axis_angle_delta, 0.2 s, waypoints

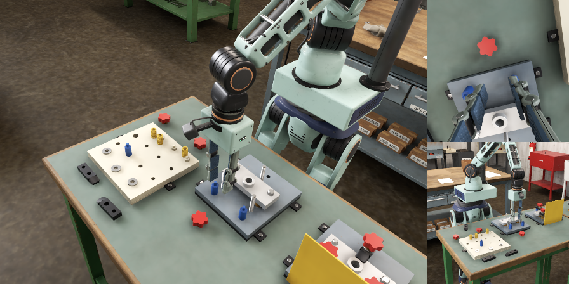R 498 73 974, 0 0 -100, -1 -100 0, 38. Base. Camera 907 434 1543, -55 -53 -65, -73 68 7

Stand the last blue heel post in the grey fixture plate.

position: 1.4 -5.4 -0.3; rotation: -0.98 0.21 0.06 0.2
base: 0.0 0.0 0.0
